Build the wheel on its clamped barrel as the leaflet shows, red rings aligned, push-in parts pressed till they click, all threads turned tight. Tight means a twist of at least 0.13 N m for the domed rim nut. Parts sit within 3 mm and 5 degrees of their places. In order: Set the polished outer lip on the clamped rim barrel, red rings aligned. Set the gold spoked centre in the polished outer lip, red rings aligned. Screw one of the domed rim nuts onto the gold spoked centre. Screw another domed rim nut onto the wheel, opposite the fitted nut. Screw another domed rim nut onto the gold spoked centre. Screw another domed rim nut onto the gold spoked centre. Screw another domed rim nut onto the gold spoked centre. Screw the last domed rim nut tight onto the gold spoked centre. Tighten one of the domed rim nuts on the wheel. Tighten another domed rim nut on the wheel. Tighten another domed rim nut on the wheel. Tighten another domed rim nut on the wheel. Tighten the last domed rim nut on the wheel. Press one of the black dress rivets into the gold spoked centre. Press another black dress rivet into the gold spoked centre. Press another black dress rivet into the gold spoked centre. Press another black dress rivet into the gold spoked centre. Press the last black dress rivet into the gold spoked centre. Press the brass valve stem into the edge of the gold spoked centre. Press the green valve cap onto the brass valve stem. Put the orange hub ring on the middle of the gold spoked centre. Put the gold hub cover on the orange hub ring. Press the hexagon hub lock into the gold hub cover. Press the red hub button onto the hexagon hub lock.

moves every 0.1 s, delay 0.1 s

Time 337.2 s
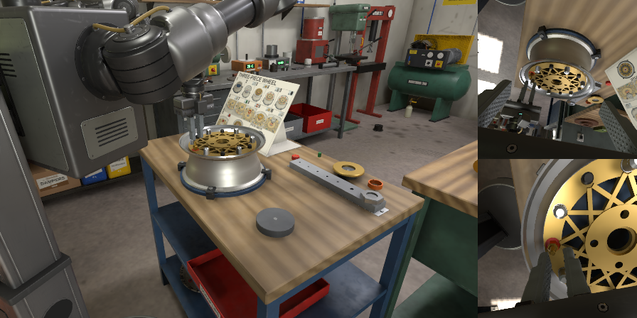C525 R467577459499600501575500567017e519481442 L433543519544577454572500569110e343492526

R548496521503518502500
R553501523504520503500e532508468
R556504525505521502500e528509470
R556504525505522502500
R556505525505522501500
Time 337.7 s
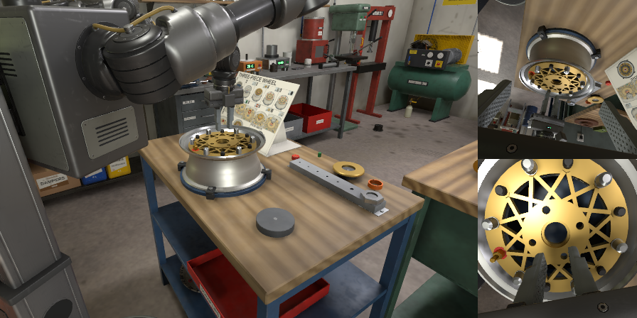C525 R487575468496600506590501544028e534482427 L433543519544577454572500569110e343492526

R556504525505521501500
R557505525506521500500
R556506525506521500500
R555510525505522499500
R554514525505522499500e503513501
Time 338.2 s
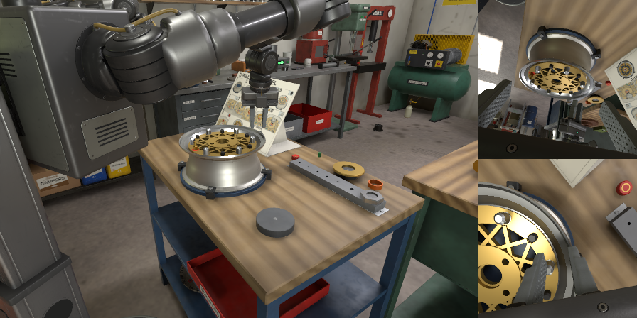C525 R517577482498599516600501506028e542489417 L433543518544577454572500569110e343492526

R552520524505522499500
R551523523506521498500
R551527522506521498500
R550528522505521497500
R550529523505522497500
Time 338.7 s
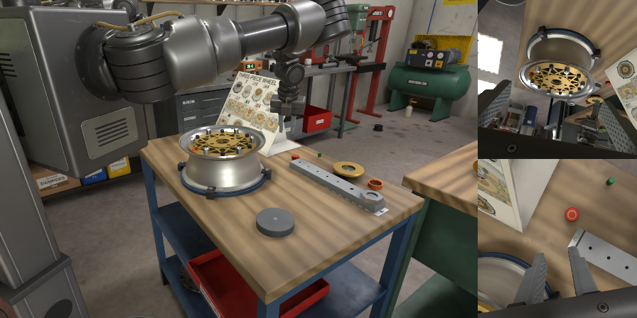C525 R541586492506597523596500473028e543498419 L433543519544577454572500569110e343492526

R550530523505522497500
R549530522505521497500
R547530521505520496500
R539527518504517496500
R530525514503513497500
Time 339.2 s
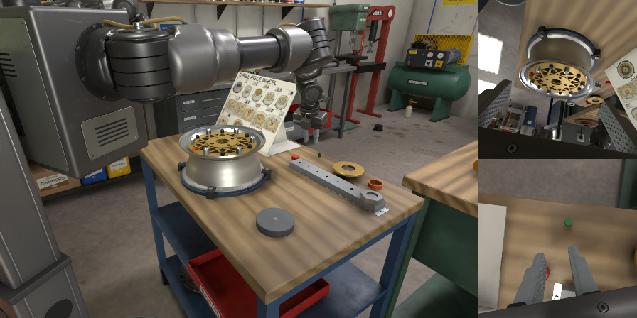C525 R569601503520595525578500437028e538513430 L433543519544577454572500569110e343492526

R517518510502508498500
R508513506501504498500
R501506504501502499500
R500503501
hold
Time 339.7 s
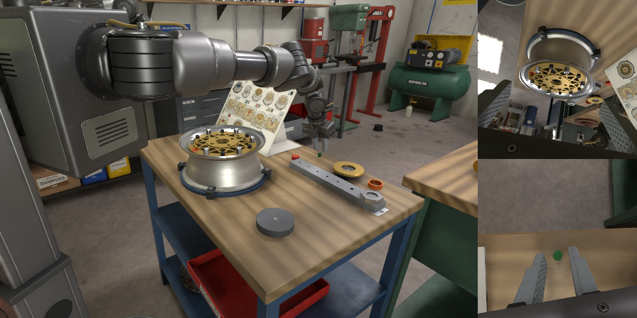C525 R578610507526593525569500427028e530524439 L433543519544577454572500569110e343492526

hold
hold
hold
R499502500
R500506500
R500511500
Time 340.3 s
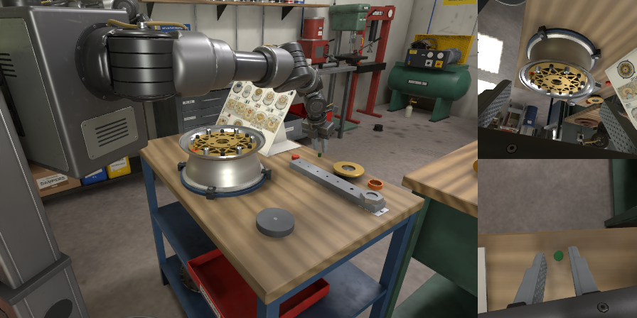C525 R578610507526593525569500427028e530524439 L433543518544577454572500569110e343492526

R500513501
R500512500
R500509500
R500505500
hold
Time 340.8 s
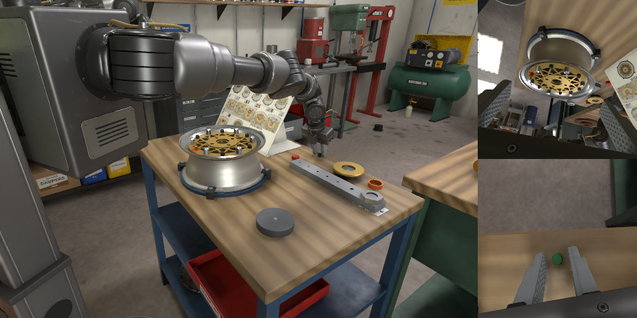C525 R578616507526593525569500427028e527529441 L433543519544577454572500569110e343492526

hold
R500500500500500500472
hold
hold
hold
hold
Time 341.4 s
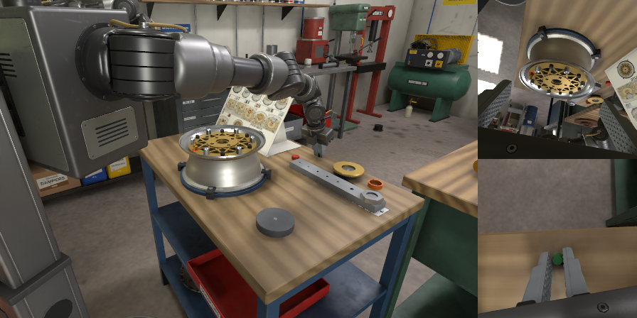C525 R578616507526593525569500427015e526530441 L433543518544577454572500569110e343492526

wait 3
R500494499
R498487498
R492477496500501500500
R483471493500502500500
R472466488500504500500
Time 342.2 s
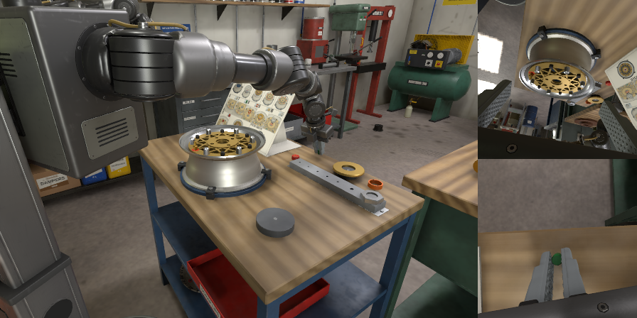C525 R577612507526593525568500427012e530525438 L433543519544577454572500569110e343492526

R462465483499505501500e522463475
R455466480499506501500
R452468479499507501500
R451470478499507500500
R451469478499507500500
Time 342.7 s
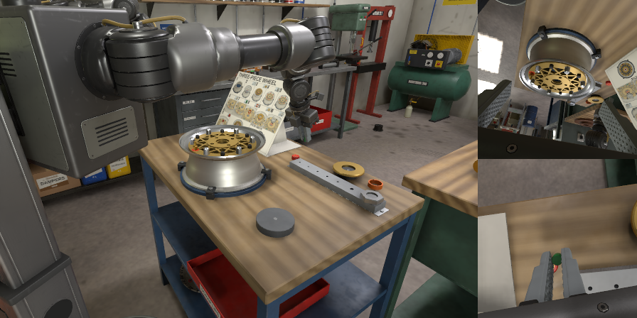C525 R561597500528593523563500422012e540508427 L433543518544577454572500569110e343492526

R451470479499507501500e497473499
R451471479499508501500e490462505
R449474478499508501500e485459509
R448478477499508500500e480458512
R446484476499507500500e475462516
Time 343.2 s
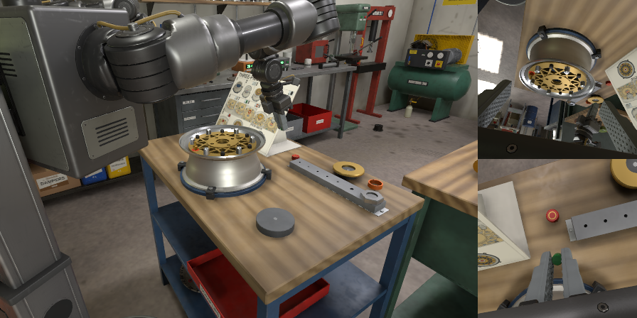C525 R535581489531593520552501415012e538493426 L433543518544577454572500569110e343492526

R446489475499507501500e472467519
R445494475499508501500e467471523
R444497475499508501500e462474526
R443498474498508500500e459480529
R442498474498507500500e454480529
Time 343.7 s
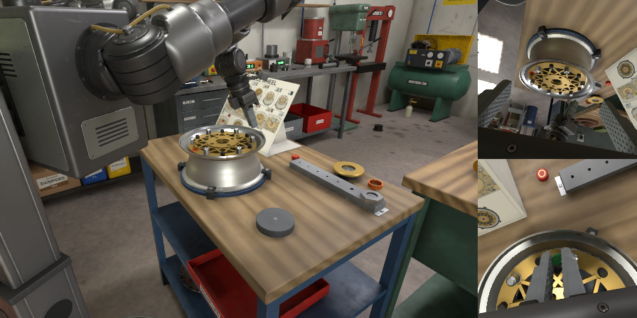C525 R511575478533593516542501409012e524477435 L433543518544577454572500569110e343492526

R442498475499507500500e448477528
R443499475499508501500e445482526
R444500475499508501500
R447502476499507501500
R455505480499506500500
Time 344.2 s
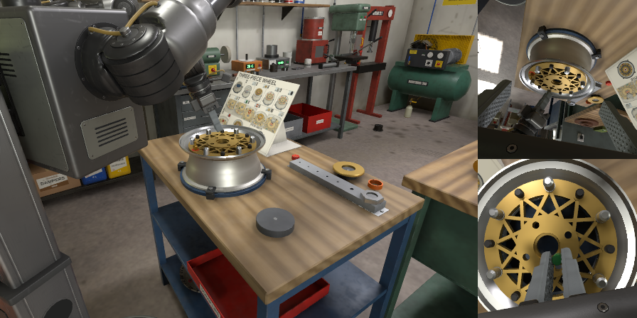C525 R483574466534593512531501405012e500468448 L433543518544577454572500569110e343492526

R465508484499505500500
R478509490
R488508495
R496505498
hold
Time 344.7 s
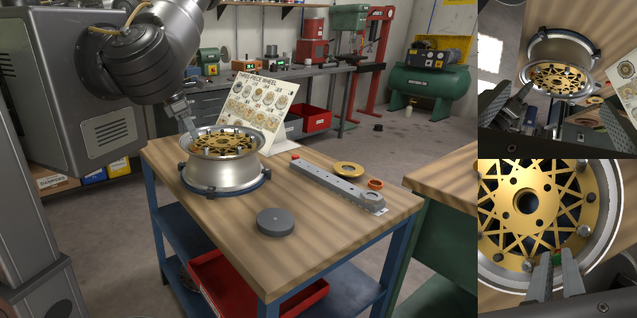C525 R465577458535593508524500403012e485470455 L433543519544577454572500569110e343492526

hold
hold
R500501500
R500504500
R500507500
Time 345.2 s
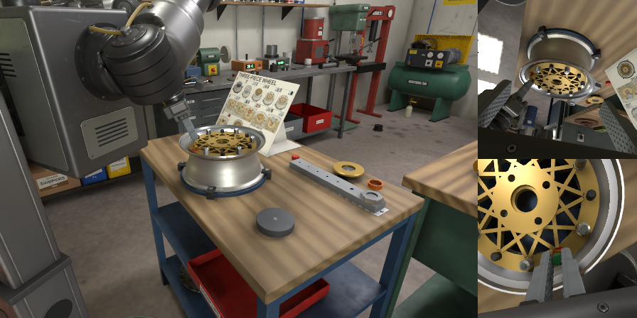C525 R465578458535593508524500403012e484471456 L433543518544577454572500569110e343492526

R500510499
R500512500
R500513500
R500511499
R500508499
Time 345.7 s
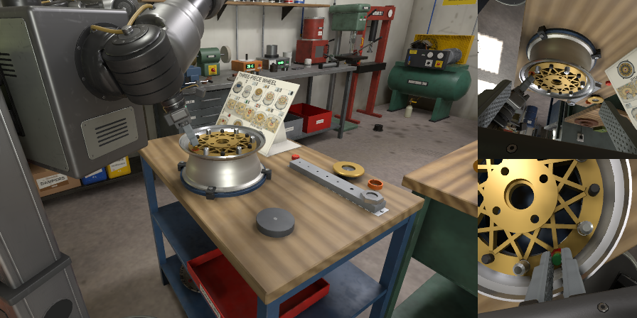C525 R465583458535593508523500403012e484476458 L433543519544577454572500569110e343492526

hold
R500508499
hold
hold
R500503499
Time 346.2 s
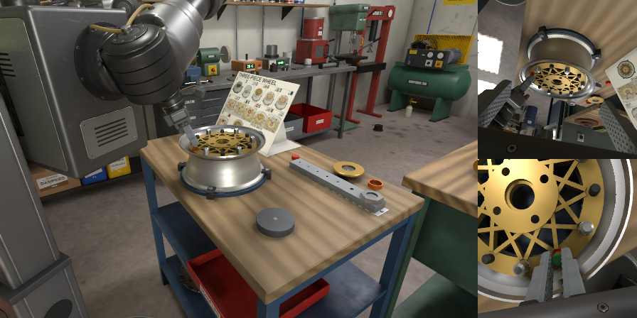C525 R465583458536593509524500403012e483476459 L433543518544577454572500569110e343492526

R500500499
R500498499
hold
R500497499
hold
hold
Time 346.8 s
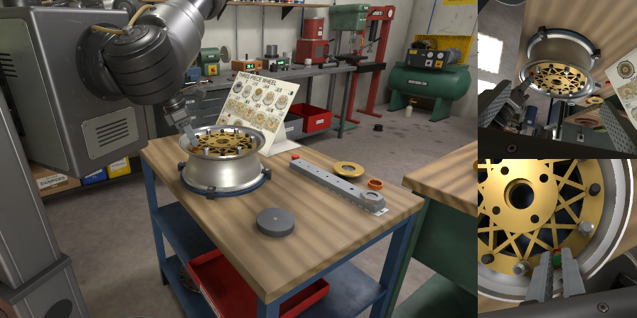C525 R465583458535593509524500403012e484476458 L433543519544577454572500569110e343492526

R500498499500501500510
R500500499500501500509
hold
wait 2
R500500500
R500499500
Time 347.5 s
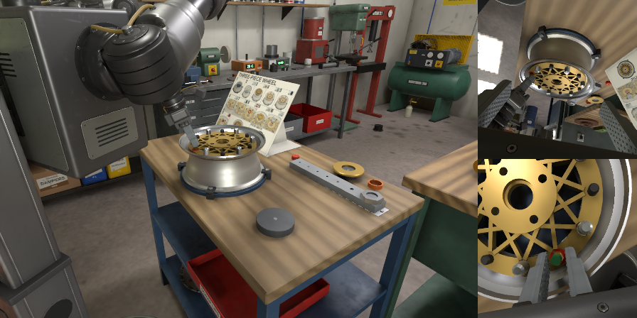C525 R465583458535593508523500403021e484476458 L433543518544577454572500569110e343492526

R500497500
R500492500e498490496
R501487499
R507481499
R515480498500500500538
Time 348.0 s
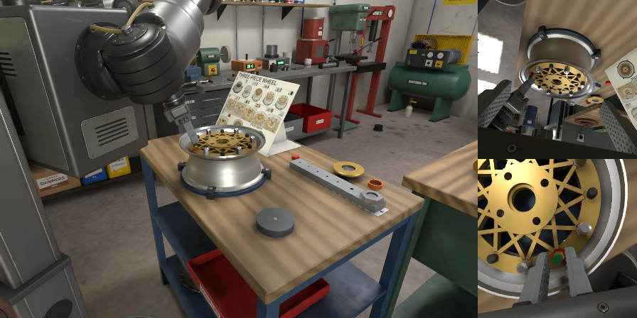C525 R465579458535593508523500403021e484473457 L433543519544577454572500569110e343492526

R529482498500501501500
R541489498
R552497497499502501500
R558503497499502501500
R560505497500502501500e558508465
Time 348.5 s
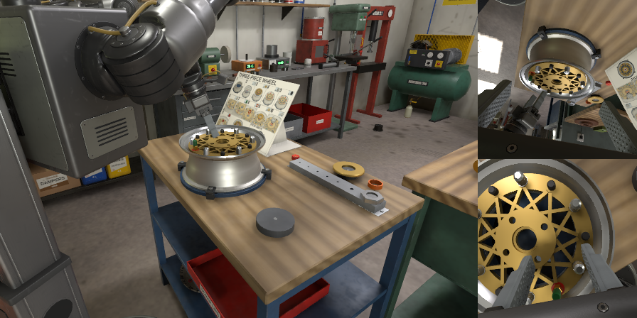C525 R483574457533594507521500402059e501468447 L433543518544577454572500569110e343492526

R560505496500502501500e555509461
R560505496500502501500e551510458
R559505496500502501500
R560506496500502501500
R559506497500502501500
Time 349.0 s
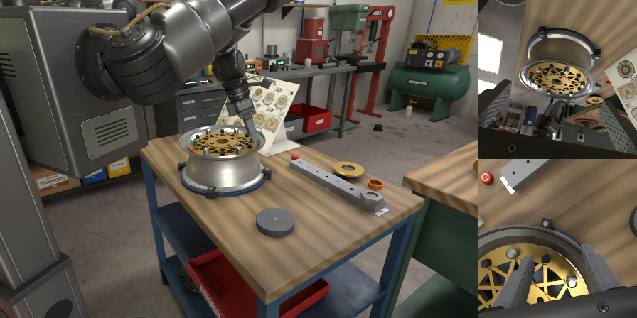C525 R513576455531595505518500402059e528473427 L433543518544577454572500569110e343492526

R559508497500502501500
R558510497500502501500e526515463
R557513497500502500500e524521466
R557515498501502500500e522527469
R556518497500502501500e521532471
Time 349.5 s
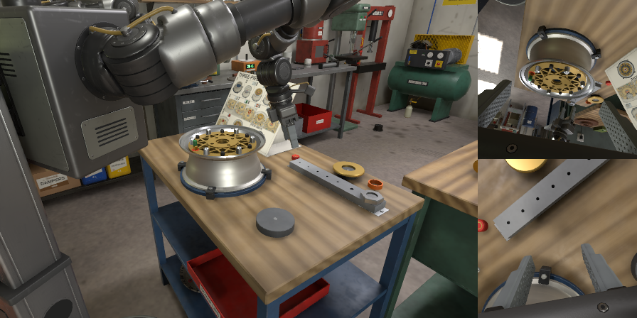C525 R542582454529596504515500401059e544481407 L433543518544577454572500569110e343492526

R557519497500502501500e517531475
R557520497500502501500e513530481
R556519498501502501500e510529485
R555519499501502501500e507527491
R555519498501502500500e505527497
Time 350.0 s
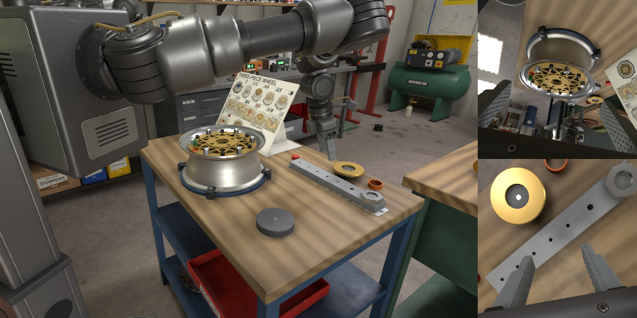C525 R567590452527596503511499401059e552497396 L433543518544577454572500569110e343492526

R556519499500502500500
R556519499500502501500e500525509
R554520500501502501500e497523518
R551521499501502501500e495525524
R542520501e491524527
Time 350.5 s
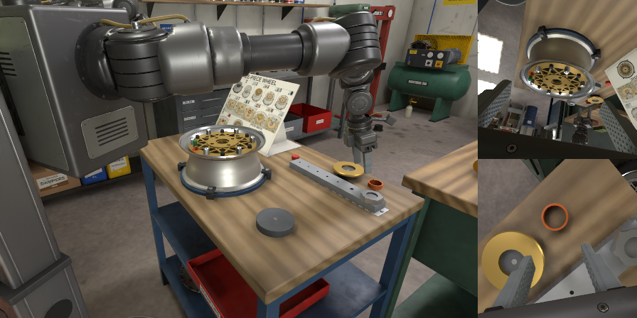C525 R597601450524597501507500400059e553509399 L433543518544577454572500569110e343492526

R531519501500501500500e489524529
R517516503
R508511503
R502506502
R500502501
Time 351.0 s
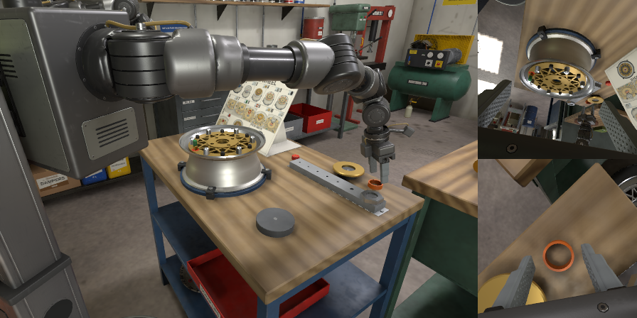C525 R609609450524597501506499400059e549519410 L433543519544577454572500569110e343493526

hold
hold
hold
hold
R500505500
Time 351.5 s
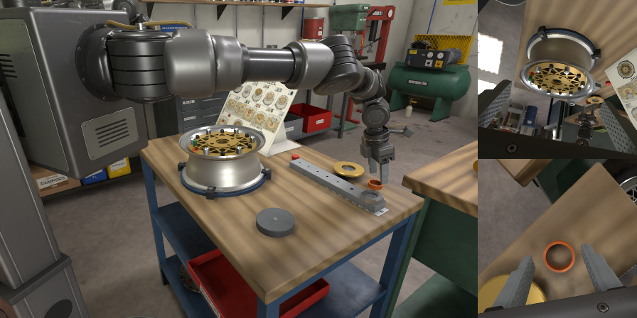C525 R609609450524597501506500400059e549519411 L433543519544577454572500569110e343492526

R500510500
R500514500
R500514500
R500509500
hold
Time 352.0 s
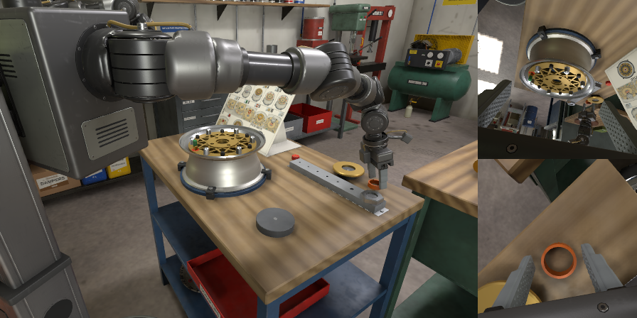C525 R609615450524597501506500400059e548523412 L433543518544577454572500569110e343493526

hold
R500499500500500500460
R500500500500500500460
R500500500500500500460
R500500500500500500460
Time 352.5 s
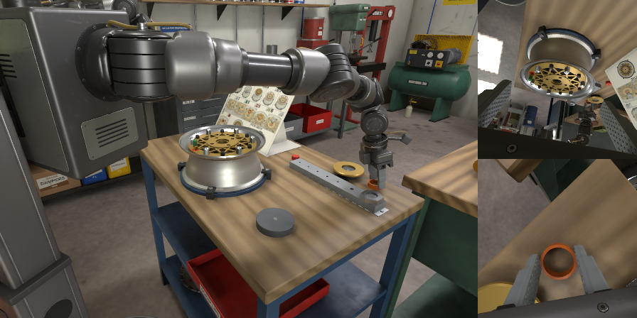C525 R609615450524597501506500400042e547524413 L433543518544577454572500569110e343492526

R500500500501500500490
R500500500500500500490
R500500499500500500490
hold
hold
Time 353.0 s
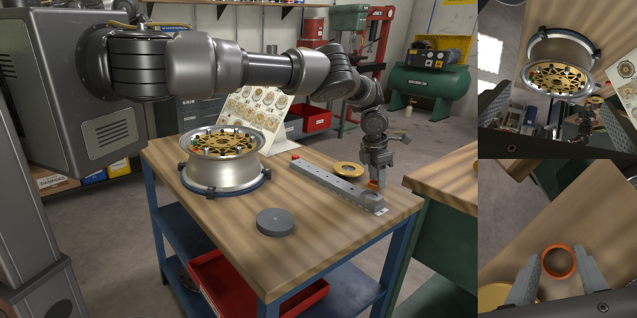C525 R609615450524597501506500400042e548524413 L433543518544577454572500569110e343493526

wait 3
R500495500
R499488501
R495477501
R487471502
R477468503
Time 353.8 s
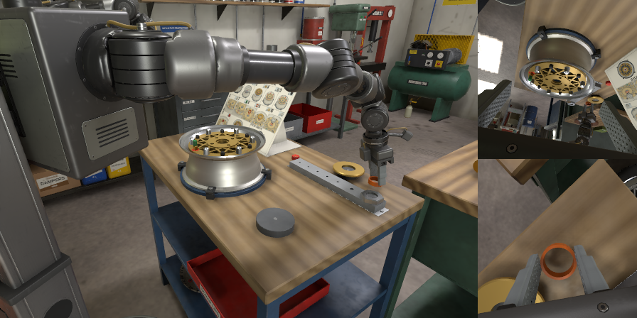C525 R608611450524597501506500400042e549520410 L433543519544577454572500569110e343493526

R466470505
R455474508
R449479509
R446481510
R446482510e500486496
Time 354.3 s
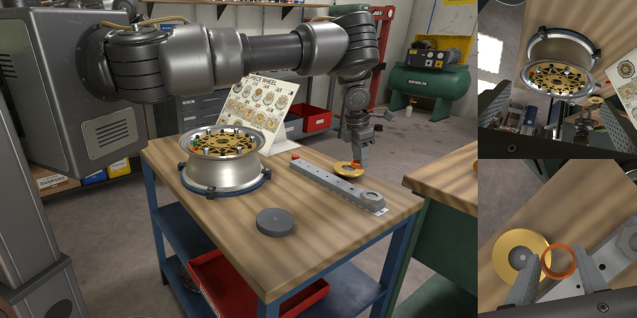C525 R591597453525597502506500400042e553508399 L433543518544577454572500569110e343493526

R445482509e498485502
R445482510e496482507
R444482510e493477513
R444482510e490472518
R445482509e487472522
